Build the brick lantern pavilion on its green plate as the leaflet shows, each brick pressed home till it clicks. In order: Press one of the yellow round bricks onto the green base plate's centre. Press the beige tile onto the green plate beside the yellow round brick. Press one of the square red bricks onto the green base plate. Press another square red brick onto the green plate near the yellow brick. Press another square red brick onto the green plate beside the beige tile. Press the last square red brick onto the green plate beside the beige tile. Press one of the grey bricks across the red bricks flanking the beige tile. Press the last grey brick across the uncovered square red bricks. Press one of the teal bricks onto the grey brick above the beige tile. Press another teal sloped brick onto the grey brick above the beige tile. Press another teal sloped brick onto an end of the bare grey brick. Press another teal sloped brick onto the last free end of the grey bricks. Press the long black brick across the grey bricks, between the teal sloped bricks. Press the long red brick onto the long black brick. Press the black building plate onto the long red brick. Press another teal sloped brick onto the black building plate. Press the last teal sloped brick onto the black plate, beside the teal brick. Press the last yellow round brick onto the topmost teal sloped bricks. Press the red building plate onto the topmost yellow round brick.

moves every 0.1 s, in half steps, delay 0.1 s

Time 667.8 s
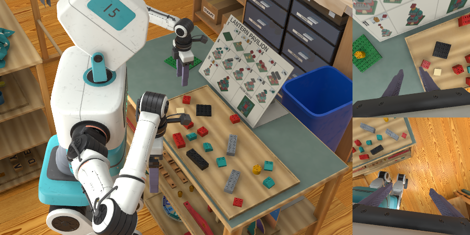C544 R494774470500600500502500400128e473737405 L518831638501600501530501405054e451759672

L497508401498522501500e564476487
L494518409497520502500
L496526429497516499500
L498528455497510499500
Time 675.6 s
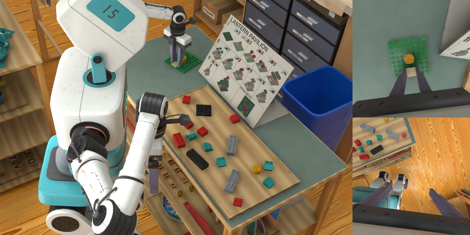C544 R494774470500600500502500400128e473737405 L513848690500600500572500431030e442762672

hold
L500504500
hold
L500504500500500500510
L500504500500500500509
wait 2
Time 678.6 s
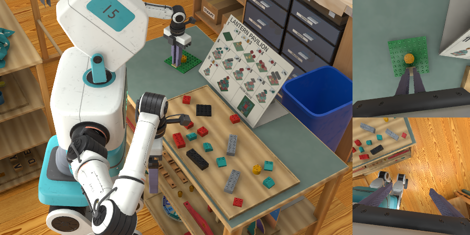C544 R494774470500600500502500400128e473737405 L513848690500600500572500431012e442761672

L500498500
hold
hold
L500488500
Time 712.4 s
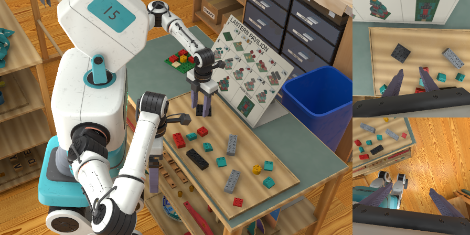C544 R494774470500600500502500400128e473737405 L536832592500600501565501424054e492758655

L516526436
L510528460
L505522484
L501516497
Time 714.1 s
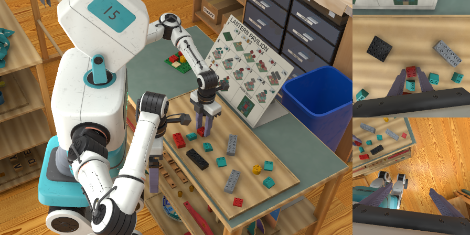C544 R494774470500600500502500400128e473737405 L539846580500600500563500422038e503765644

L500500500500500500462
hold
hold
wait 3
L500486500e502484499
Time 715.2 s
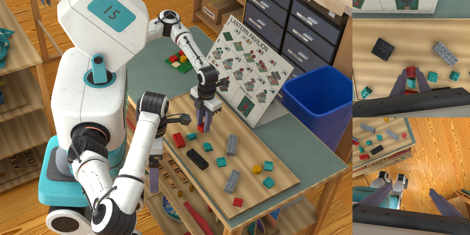C544 R494774470500600500502500400128e473737405 L539839581500600500563500422030e502761646

L484472594501498502500
L483486604501496502500
L482492607500496500500
L483496608500496500500
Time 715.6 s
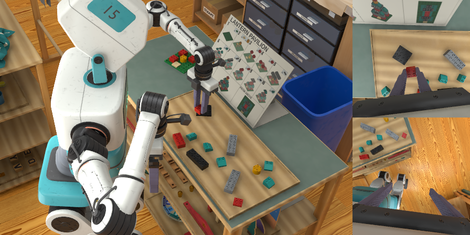C544 R494774470500600500502500400128e473737405 L535832600500600500565500424030e488759658

L483500608
L482502607503496501500
L482500607503496501500
L482500607
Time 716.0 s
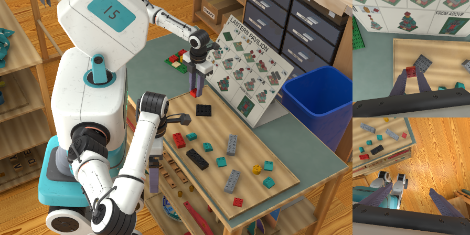C544 R494774470500600500502500400128e473737405 L532831624500600499567499426030e470760668

L482500607500496500500
L483500608
L483500608503496501500
L482502607503496501500
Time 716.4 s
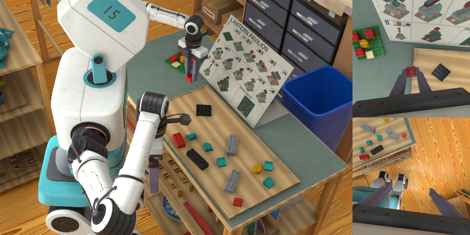C544 R494774470500600500502500400128e473737405 L528831648500600499569499427030e456761671

L482504607
L484506606502496499500
L484510601
L485518587502496499500
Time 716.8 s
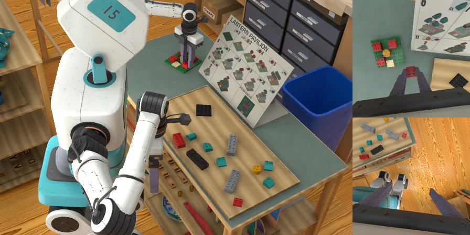C544 R494774470500600500502500400128e473737405 L524832672500600499571499429030e449761672

L488524569
L495524540
L501522513
L501518502
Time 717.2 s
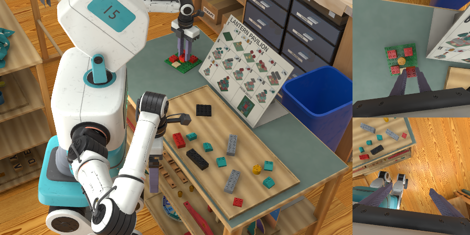C544 R494774470500600500502500400128e473737405 L521837687501600499572499430030e448761672

L500514500
L500508500
L500504500
hold
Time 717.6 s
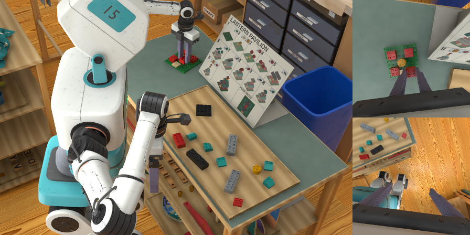C544 R494774470500600500502500400128e473737405 L521840687501600500572500430030e448761672

hold
hold
L502514499
L502528499
L500528500
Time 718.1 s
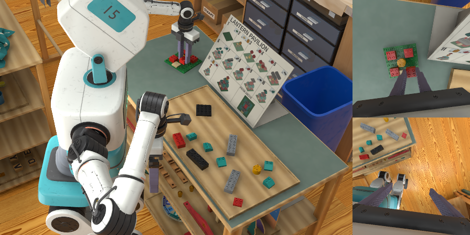C544 R494774470500600500502500400128e473737405 L521841687501600500572500430030e448762672

L502520499500500500500
L500512500
L498506501
L498504501
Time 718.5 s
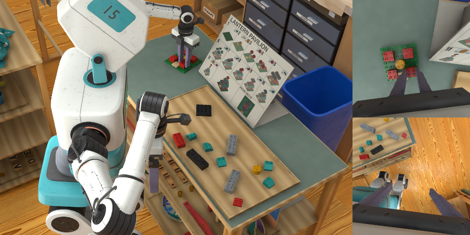C544 R494774470500600500502500400128e473737405 L522846687500600500572500430030e450762672

L500506500
L500506500
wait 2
L500514500
L500520500
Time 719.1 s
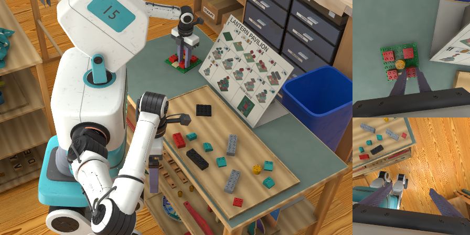C544 R494774470500600500502500400128e473737405 L521846687500600500572500430030e449762672

L500520500
hold
L500510500
L500502500
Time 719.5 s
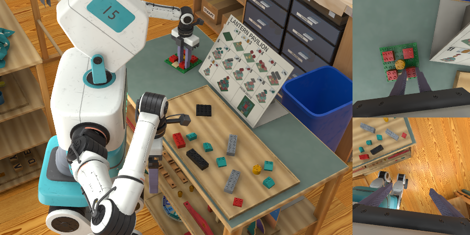C544 R494774470500600500502500400128e473737405 L521847687500600500572500430030e450762672

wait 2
L500500500
hold
L500500500500500500510
L500500500500500500509
hold
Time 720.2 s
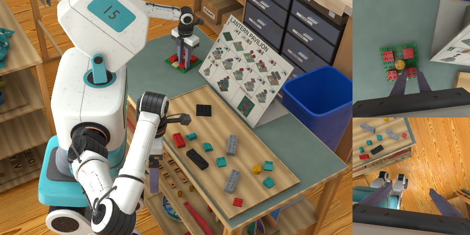C544 R494774470500600500502500400128e473737405 L521847687500600500572500431030e450762672

hold
hold
hold
hold
L500492500
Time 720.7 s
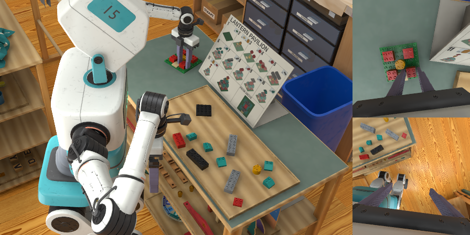C544 R494774470500600500502500400128e473737405 L521847687500600500572500431039e450762672

L501478497
L504454486500498500500
L508434470500496500503
L515442441500494500500
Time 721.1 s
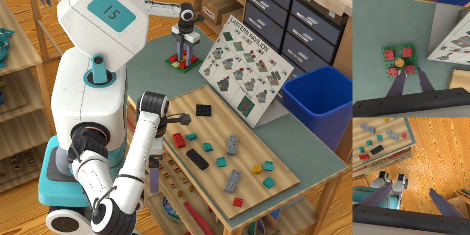C544 R494774470500600500502500400128e473737405 L522840685500600500573500431039e449762672

L521460415498494501505
L524476401498494501500
L526486396500494500506
L526494396500494500500
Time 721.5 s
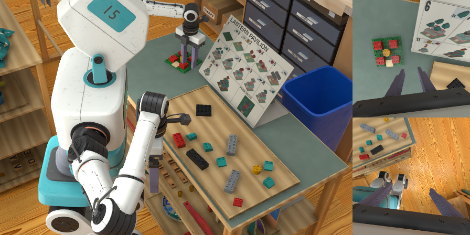C544 R494774470500600500502500400128e473737405 L527832666501600500576500435045e450761672

L526498396498494501500
L526500396498494501500e552500491
L526500396498494501504e558498488
L526500396498494501500e562502483
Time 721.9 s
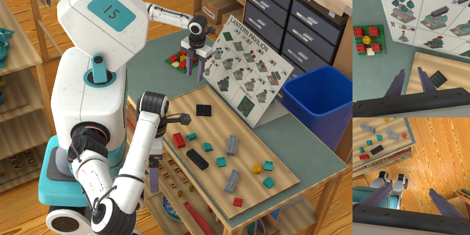C544 R494774470500600500502500400128e473737405 L532831643500600501579500438049e461762670

L526500396498494501500e568504478
L526500396497494499500e571502471
L525500394499494498503e573502466
L526500396500494500500e576502459
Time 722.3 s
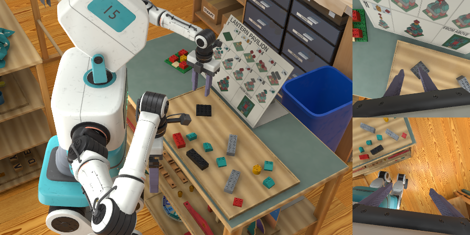C544 R494774470500600500502500400128e473737405 L538831620500600500582500442052e476762665

L526500396498494501500e576502452
L526500396497494499500e572504448
L526500396499494498503e570502442
L526500396499494498500
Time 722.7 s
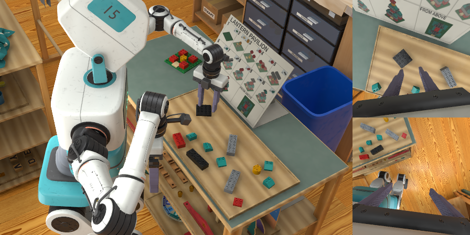C544 R494774470500600500502500400128e473737405 L544831596500600500584500446055e493763655

L526500396499494498500
L527500397499494498500
L525500398499494498500
L524500397497494499500e550498414
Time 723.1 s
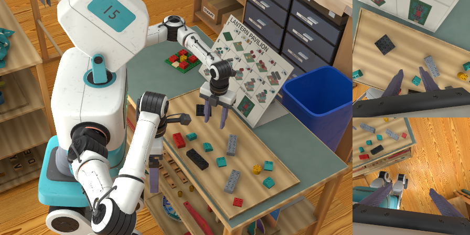C544 R494774470500600500502500400128e473737405 L550831573500600501587500451055e508764639

L526500396498494501500e544494411
L526500396499494498500
L526500396499494498500
L526502396499494498500
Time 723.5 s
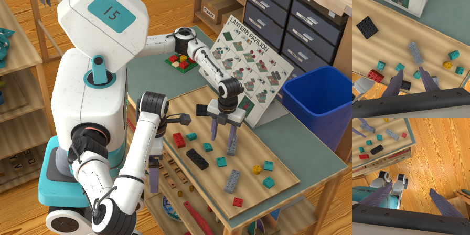C544 R494774470500600500502500400128e473737405 L555831550499600500589501455055e518763618

L526504396499494498500
L525508398499494498500
L525514406499494498500e499502393
L521522424e493502410
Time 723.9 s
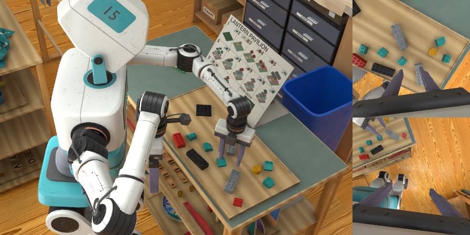C544 R494774470500600500502500400128e473737405 L561832527499600501591501459055e521764594

L515530445498498497500
L510528473
L505520493499498498500
L503514501
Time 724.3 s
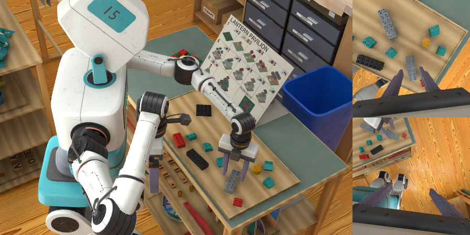C544 R494774470500600500502500400128e473737405 L563838518500600500592500461055e519766578

L501510502
hold
L500502500
hold
hold
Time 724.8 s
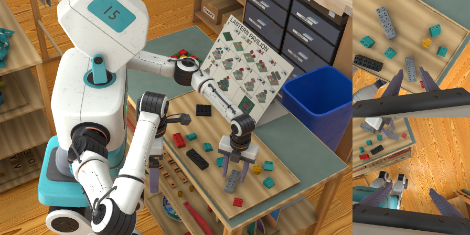C544 R494774470500600500502500400128e473737405 L563840518500600500592500461055e519767578

hold
L498514501500502500490
L498528501
L500528500500502500500
L500520500500502500485
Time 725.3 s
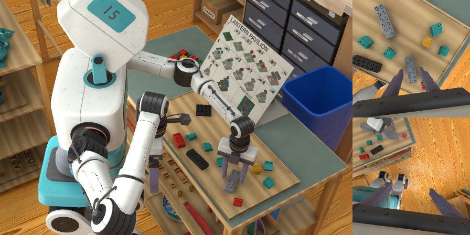C544 R494774470500600500502500400128e473737405 L563843518500600500592500461054e519769578

L500512500
L500508500
hold
hold
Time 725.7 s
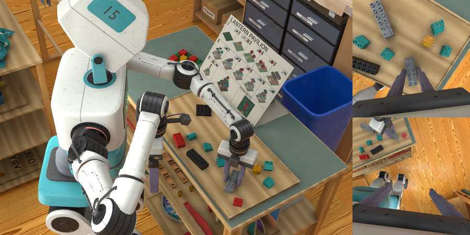C544 R494774470500600500502500400128e473737405 L563846518500600500592500460039e519771578

L500498500500500500461
hold
L500500500
hold
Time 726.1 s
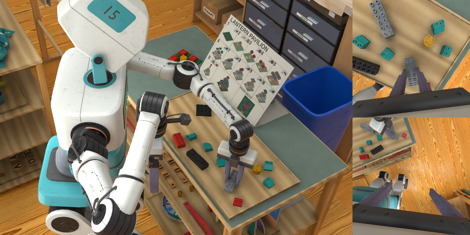C544 R494774470500600500502500400128e473737405 L563846518500600500592500460030e519771578

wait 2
L500492500
L501478502
L497454511500504500500
L491438526500512500500
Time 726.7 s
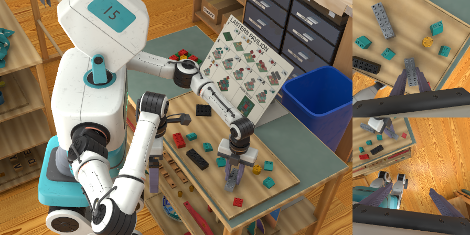C544 R494774470500600500502500400128e473737405 L563843518500600500591500459030e519770578

L485446555500522500500
L478466584501528502500e508476599
L473480598501530502500
L470488602501532502500
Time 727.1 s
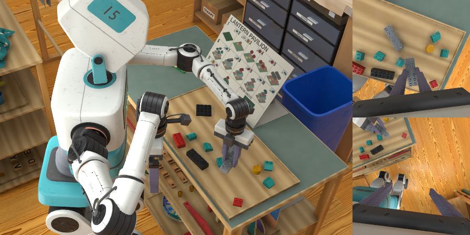C544 R494774470500600500502500400128e473737405 L559832532501600500583499444030e521764594

L473494603501532502500
L473500603502532503500
L470502602502532503500
L470502602501532502500e463492592
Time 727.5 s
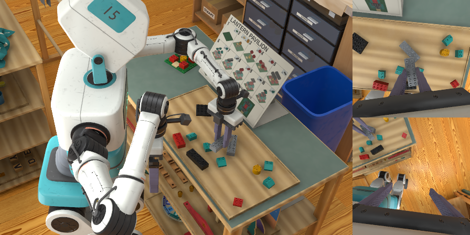C544 R494774470500600500502500400128e473737405 L553831554501600500567499426030e518764618

L473502603501532502500
L473500603501530502500
L472502601501530502500
L472500601501532502500
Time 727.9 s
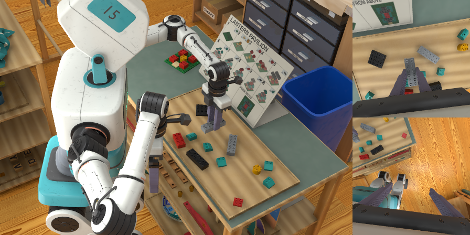C544 R494774470500600500502500400128e473737405 L547831577501600499548499412030e508763638

L472500601501532502500
L472500601501530502500
L472502601501530502500e428494559
L472502601503532501500e427488553
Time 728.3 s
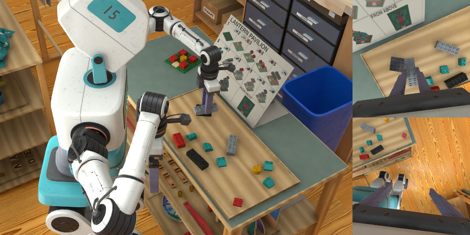C544 R494774470500600500502500400128e473737405 L541831599500600499525499403030e493763654

L472500601503532501500
L474498600501532502500
L474500600501532502500
L473500603502530499500
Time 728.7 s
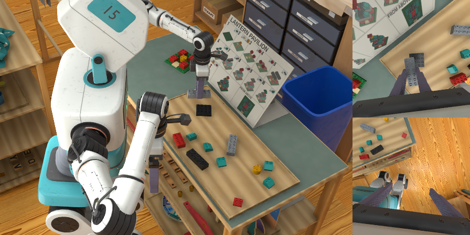C544 R494774470500600500502500400128e473737405 L535831622500600499501499400030e476762665

L473500603502530499500
L474500600500532500500
L474502600501532502500
L472500601503532501500
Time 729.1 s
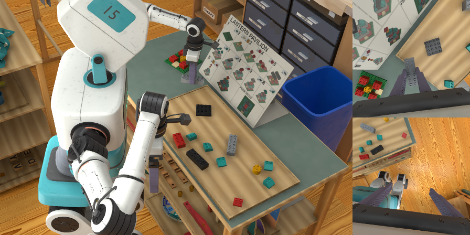C544 R494774470500600500502500400128e473737405 L529831644500600499477499403030e460762670

L472500601502532499500
L474500600502532499500
L474502600502532499500
L472504601501530502500
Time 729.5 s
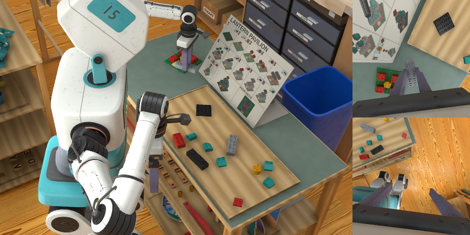C544 R494774470500600500502500400128e473737405 L523831666500600499454500411030e449761672

L474508600501530502500
L474514593502530499500
L481520575502526499500
L487524554502520499500
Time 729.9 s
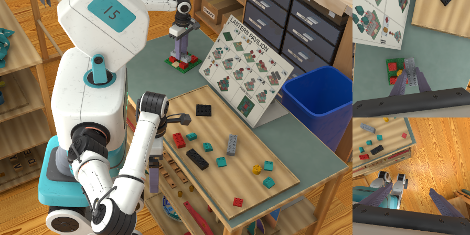C544 R494774470500600500502500400128e473737405 L517834687500600499436499424030e444761672

L492524527503512501500
L498518508
L500514500
L502512499
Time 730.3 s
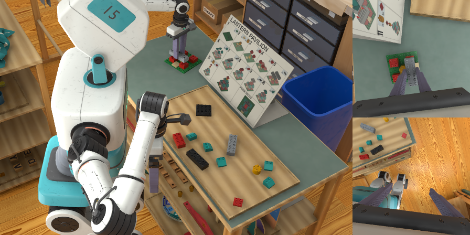C544 R494774470500600500502500400128e473737405 L515838693499600500430500429030e444761672

L502508499
L500504500
L500502500
hold
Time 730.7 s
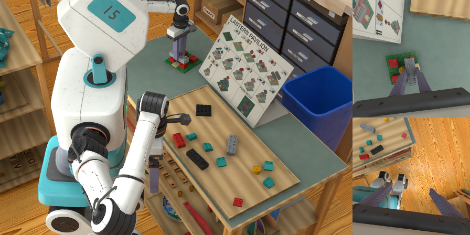C544 R494774470500600500502500400128e473737405 L516840693499600500430500429030e444761672

hold
L499504498
L501510497
L499512498
L499510498
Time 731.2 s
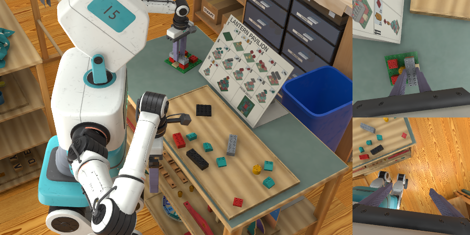C544 R494774470500600500502500400128e473737405 L516842692500600500430500429030e445761672

L500506500
L500506500500500500500
hold
hold
L500518500
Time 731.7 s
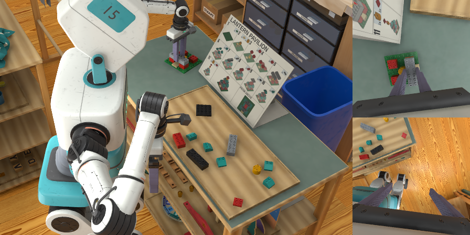C544 R494774470500600500502500400128e473737405 L516842692500600500430500428030e445761672

L500528500
L500532500
hold
L500516500
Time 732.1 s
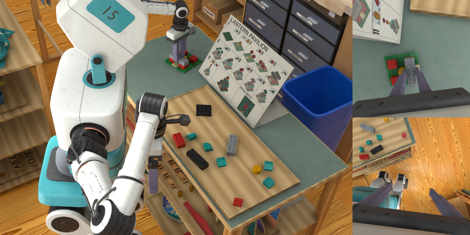C544 R493774470500600500502500400128e473737405 L516843692500600501430501428030e445761672

L500504500
L500502500
hold
hold
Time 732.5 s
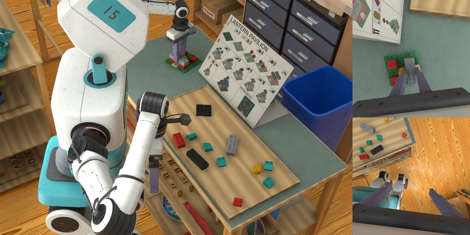C544 R494774470500600500502500400128e473737405 L516843692500600500430500428030e445761672

L500502500500500500510
L500502500500500500509
hold
hold
L500498500
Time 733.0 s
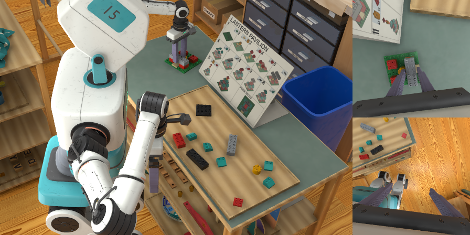C544 R494774470500600500502500400128e473737405 L516843692500600500430500428040e445761672

L500488500
L502476496
L509460479500506500500
L515448457500512500504
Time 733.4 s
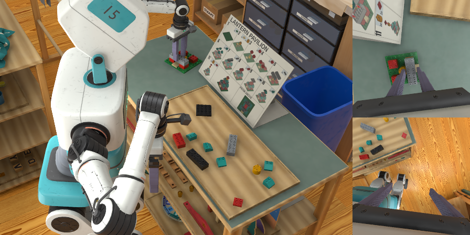C544 R494774470500600500502500400128e473737405 L516839691500600500430500429039e444761672

L526458432500516500500
L536476413498520501506
L539490402498522501500
L536494401500520500500
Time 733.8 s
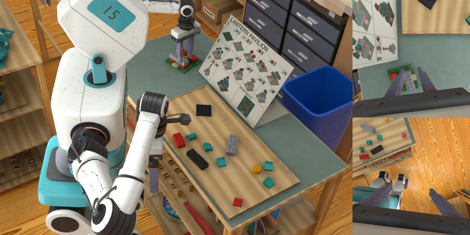C544 R494774470500600500502500400128e473737405 L522831675500600500421500439045e446761672

L537498403500520500500e545500495
Re497496499 L539500402498522501504e553498493
L540500399498522501500e560500492
L539498402500520500500e560502489
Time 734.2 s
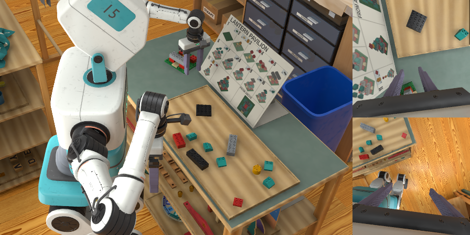C544 R494774470500600500502500400128e473736405 L531831654500600501412500453049e456761671

L537500403498520501500e564504482
L539502402497520499504e569500479
L538500400499520498500
L539498402500520500500
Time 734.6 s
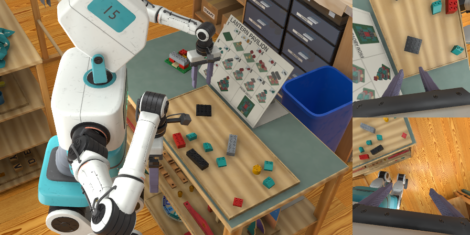C544 R494774470500600500502500400128e473737405 L539831632500600500406500467053e471762667

L539500402498522501500
L539502402497522499500
L539500402499520498500
L539500402500520500503
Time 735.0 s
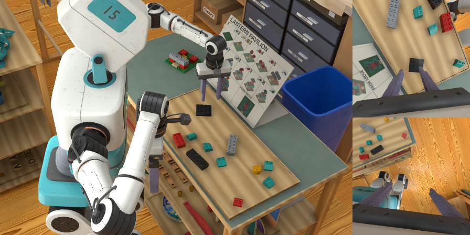C544 R494774470500600500502500400128e473737405 L548831610500600500402500483053e487762659

L539500402500520500500e567498439
L538500400499520498500e562494435
L538502400499522498500
L539506402499522498500
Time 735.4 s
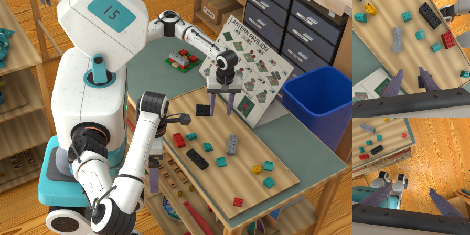C544 R494774470500600500502500400128e473737405 L556831588500600500400500498056e503762644

L538508405499520498500
L536512409499518498500
L529522426499516498500
L522528446499514498500
